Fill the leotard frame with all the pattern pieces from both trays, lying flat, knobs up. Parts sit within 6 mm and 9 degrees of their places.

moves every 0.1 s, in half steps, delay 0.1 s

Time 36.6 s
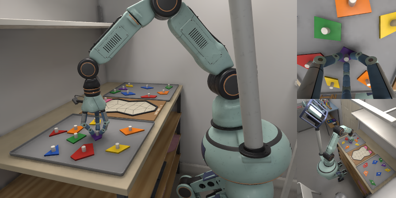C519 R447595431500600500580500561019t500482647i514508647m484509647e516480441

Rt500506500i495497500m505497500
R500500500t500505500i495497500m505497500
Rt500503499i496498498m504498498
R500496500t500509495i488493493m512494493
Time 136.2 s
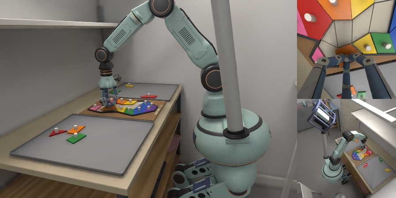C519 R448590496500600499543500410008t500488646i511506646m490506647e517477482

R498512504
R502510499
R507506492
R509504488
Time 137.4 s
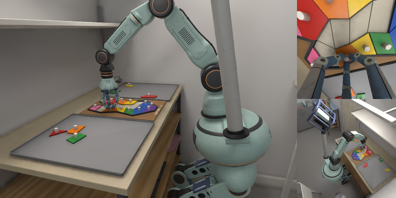C519 R449592495500600499543499410015t500484647i514508646m487508647e517477481

R502464499
R500474500
R500486500
hold
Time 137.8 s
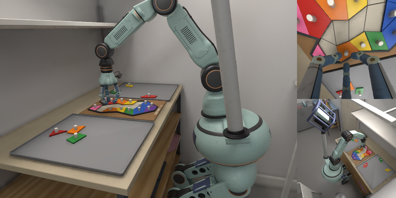C519 R449585495500600499543499410027t500478647i519511646m481511647e521474481

R500500500
hold
R498500497
R492498481500506500500
R486496460500514500500
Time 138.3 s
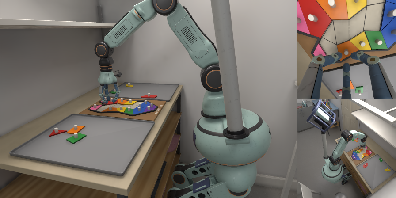C519 R448584493500600499541499409027t500478647i519511647m481511647e521474480

R481494436500524500500
R474492419500532500500
R468494408499534498500
R466496402499536498500
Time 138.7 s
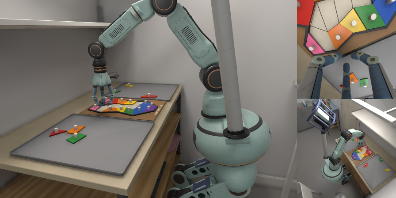C519 R443583476500600499520499402027t500478647i519511647m481511647e518476475

R467500403500538500500
R466502402498538501500
R467504399498538501500
R466508402500538500500
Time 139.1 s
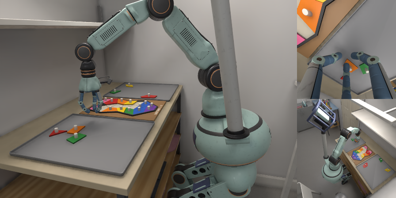C519 R435583454500600500492500400027t500478647i519511647m481511647e512480467

R466510402500538500500
R467512403498536501500
R473512420498530501500
R480510439498524501500
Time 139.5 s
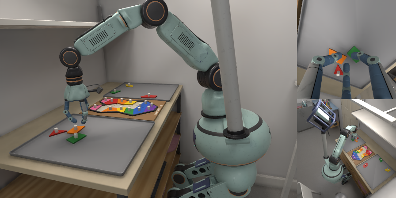C519 R429585436500600500468500405027t500478647i519511647m481511647e506486459

R488506461498516501500
R494504479500508500500
R498502494
hold
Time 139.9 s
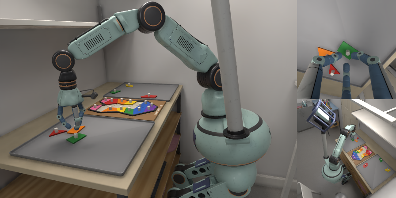C519 R426587428500600501459501409027t500478647i519511647m481511647e503490454

hold
hold
hold
R500518497
R501534494
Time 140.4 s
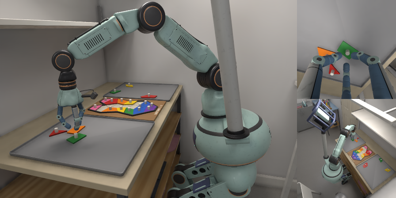C519 R426588428500600500459500409027t500478647i519511647m481511647e502491454

R499536496
R499530498t500505500i496498500m505497500
R500522500
R500512500t500505500i496497500m506497500
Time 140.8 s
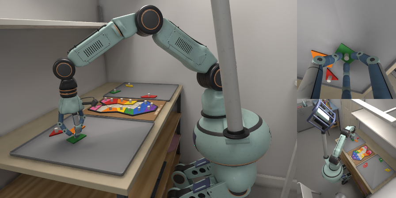C519 R426595427500600500459500409021t500482647i516510647m484509647e500493453

R500504500t500505500i496497500m506497499
Rt500505500i496497500m506497499
Rt500505500i496498500m505497500
Rt500501500i499500500m501500500
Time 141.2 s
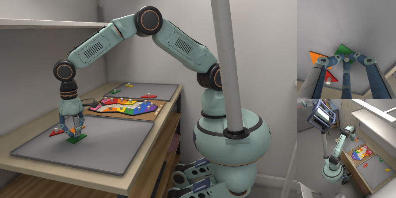C519 R426595427500600500459500409011t500487647i513507647m489506647e500494453

R500496500t500506496i492495495m508495495
R500490500t500512493i484491490m515491489
R500476500t500516490i480488486m520488485
R500464500t500515492m519489487
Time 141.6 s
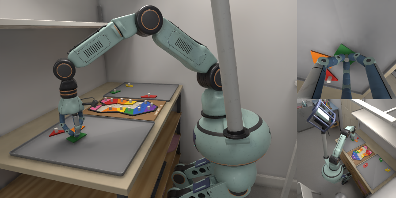C519 R426593427500600500459500409008t500488646i512506646m491505646e501493454

R502458499i481489488
R502460499
R500474500
hold
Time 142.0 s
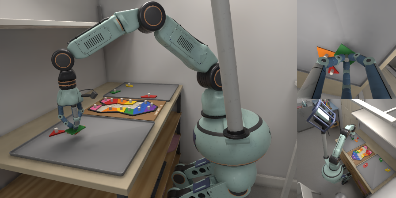C519 R426585427500600500459500409008t500488646i512506646m491505646e503490454

hold
hold
R513496520
R528490542
R542486563502498499500
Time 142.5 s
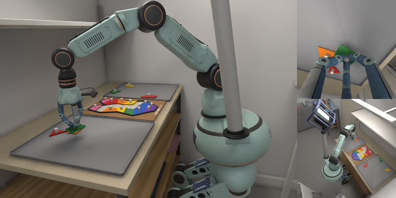C519 R428584430500600500459500409008t500488646i512506646m491505646e506486457

R553490580503498498500
R560492593505498496500
R564492597
R565494599505500496500
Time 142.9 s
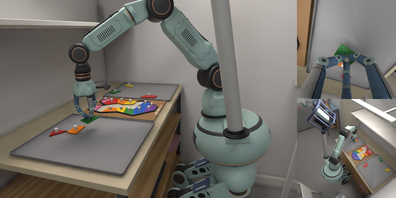C519 R440582449501600502460503408008t500488646i512506646m491505646e516476466

R562496599505500496500
R562500599505498496500
R565502599505498496500
R564504597505498496500
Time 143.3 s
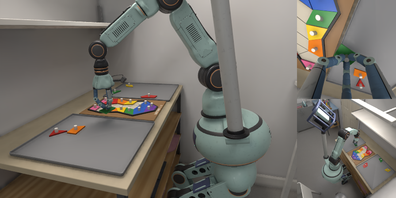C519 R453581468503600504461505408008t500488646i512506646m491505646e524471471

R564506597506498498500
R564508597506498498500
R563508596505500496500
R553512583505500496500
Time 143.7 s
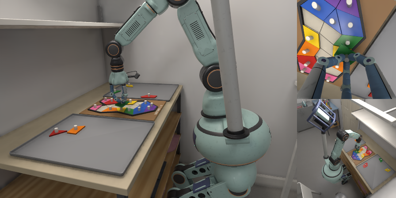C519 R467583489504600507462508408008t500488646i511506646m491505646e534466476

R539516563
R524524540503498498500
R510530520
R503524508
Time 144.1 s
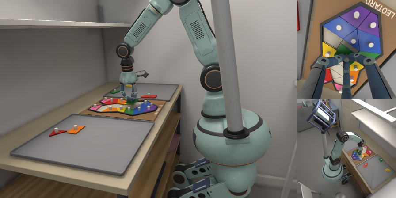C519 R477586504506599509463510408008t500488646i511506646m491505646e536466479

R501512502
hold
hold
hold
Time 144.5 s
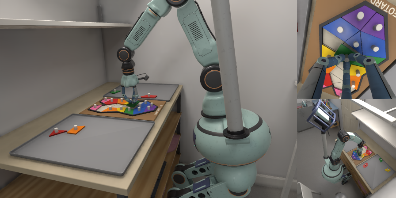C519 R477590505506599509463511408008t500488646i511506646m491505646e534467480

hold
R500500500
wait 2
R500504500
R502508499499500498500
R502510499
R499508498
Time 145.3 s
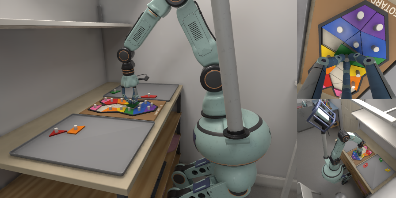C519 R477591505507599509463511408008t500488646i511506646m491505646e533467480

R499504493
R500502490
R501502492498500501500
R501502494497500502500
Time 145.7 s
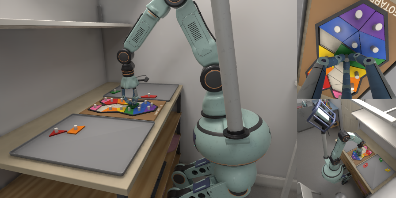C519 R477592503507599509463510408008t500488646i511506646m491505646e533467480

R502502499492500503500i481488487m518489488
R502504503489500506500
R502504503491500507500
R502504503492500506500t500511494i486491491m514492491
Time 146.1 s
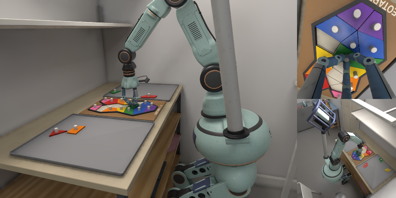C519 R478593503503600503463504407008t500488646i512506646m491505646e534467481

Rt500504498i495497497m505497497
R498498501t500499500i501500500m499500500
R500494500t500497500i503502500m497501500
R500490500t500495500i504502500m496502500
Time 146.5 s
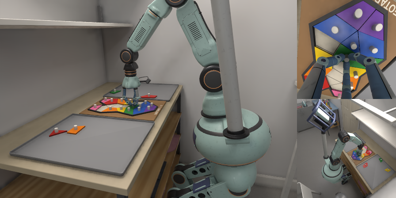C519 R478593503501600500463501407011t500486646i513507646m489506646e534467481

R500478500t500492500i506504500m492505500
R500466500t500494500i504503500
R502466499
R502474499
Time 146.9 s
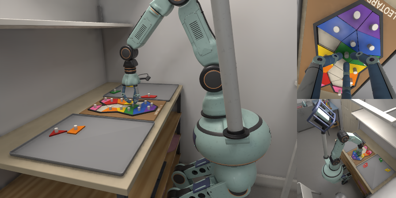C519 R478587503501600500463501407025t500479646i518510646m482510646e538465480

R500486500
hold
hold
hold
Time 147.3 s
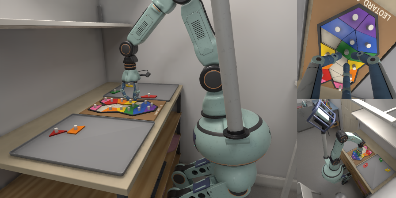C519 R478585503501600500463501407027t500478646i518511646m481511646e539464479

R509498521
R520496545
R532494569
R539496589
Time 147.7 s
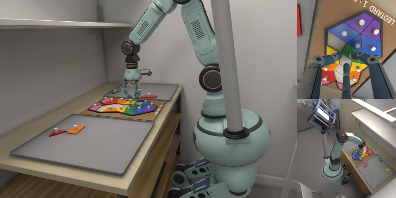C519 R482584512501600500463500407027t500478646i518511646m481511646e540464481

R545498599
R546502604501500502500
R548506607
R547512603
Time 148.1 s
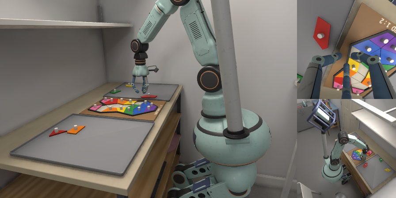C519 R491584532500600499463499407027t500478646i518511646m481511646e540465485

R538512587
R530512568
R521508542
R510504523
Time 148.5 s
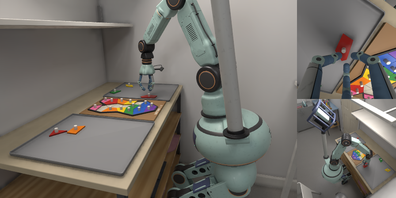C519 R499586549500600499463499407027t500478646i518511646m481511646e538468494

hold
R501502502
hold
R500500500
hold
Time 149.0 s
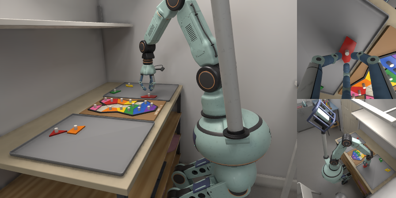C519 R500587551500600500463500407027t500478646i518511646m481511646e538468495

hold
R500516497
R502532496
R499534498
R500530500t500504500i497498500m503498500
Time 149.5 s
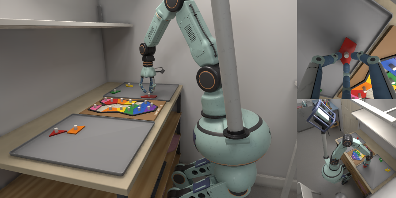C519 R500592550500600500463500407027t500478646i518511646m481511646e536470497

R500522500
R500512500t500504500i497498500m504498500
Rt500504500i496498500m504498500
Rt500504500m504498500
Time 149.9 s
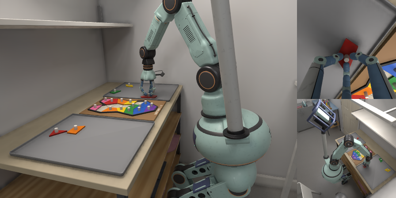C519 R500595550500600500463500407019t500483646i516509646m484509646e535471499

Rt500504500i496498500m504498500
Rt500504500i496498500m504498500
R500496500t500504500i496498500m504498500
R500488500t500502499i497498498m503498498
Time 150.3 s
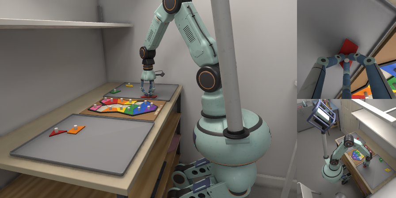C519 R500595550500600500463500407011t500487647i512507647m488507647e535471499

R500476500t500507496i490494494m510494494
R500464500t500513492i483490488m517490488
R500458500t500515491i481489487m519489487
R500462500t500514492
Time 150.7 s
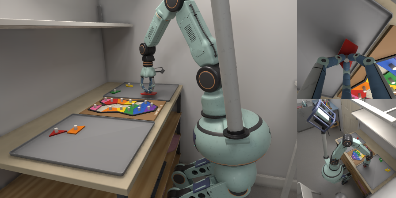C519 R500588550500600500463500407008t500489645i511506645m489506645e538469495

R500476500i482490488m518490488
hold
hold
R500500500
R499498498500502500500
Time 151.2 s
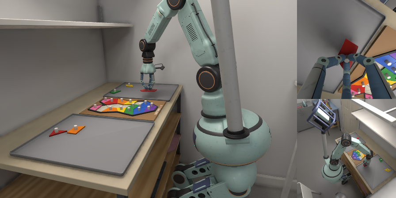C519 R500585550500600500463500407008t500489645i511506645m489506645e539468494

R486494488500512500500
R467490475499526498500
R448488460499540496500
R435488449498550494500
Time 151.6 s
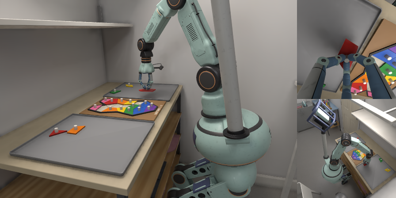C519 R495583547501600500450500413008t500489645i511506645m489506645e538468492

R426490441498558494500
R425494440499562493500
R422496439499564493500
R422496439501564494500
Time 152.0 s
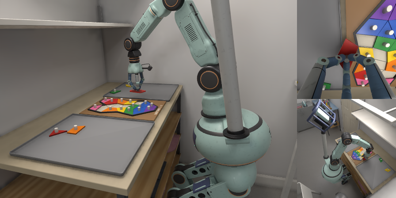C519 R479581534507600498418505443008t500489645i511506645m489506645e531470490

R421498438502564493500
R421500438502564493500
R422504439502562493500
R422506439504562492500
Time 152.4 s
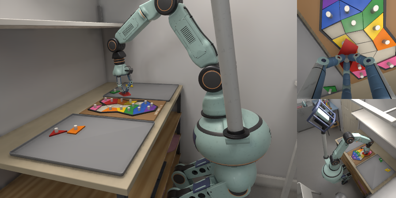C519 R461581520511599497401511488008t500489645i511506645m489506645e521476489

R421508438504564492500
R423510438504562492500
R436512448505552493500
R450516463503540495500
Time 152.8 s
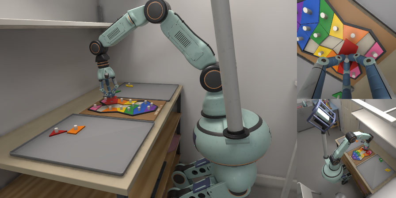C519 R444583506516598495408517534008t500489645i511506645m489506645e509485487

R470524478503524498500
R483530488502514499500
R493524495
R499512498
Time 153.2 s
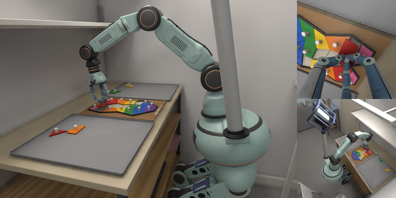C519 R438588502518598494415519549008t500489645i511506645m489506645e504490486

hold
R501500502
hold
hold
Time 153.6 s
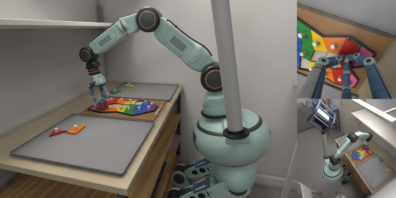C519 R438589502518598494415518549008t500489645i511506645m489506645e504490486

hold
R500506500
R497512500502498499500
R497512500
R497510500
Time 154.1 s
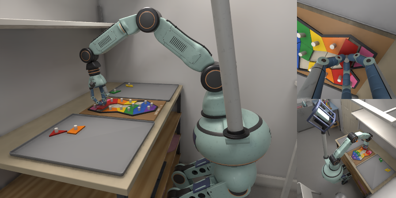C519 R438591502518598495415519549008t500489645i511506645m489506645e503491486

R492506499
R484502500
R486502498501500504500
R493502498502500509500
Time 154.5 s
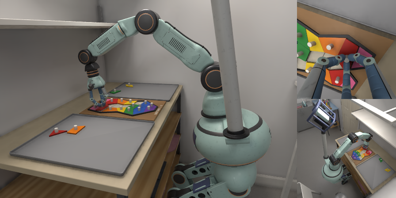C519 R436592502518598495415519549008t500489645i511506645m489506645e501493486

R500502497504500515500
R502504496506500521500
R502506496506500521500
R503506498505500519500t500510495i487492492m514493492
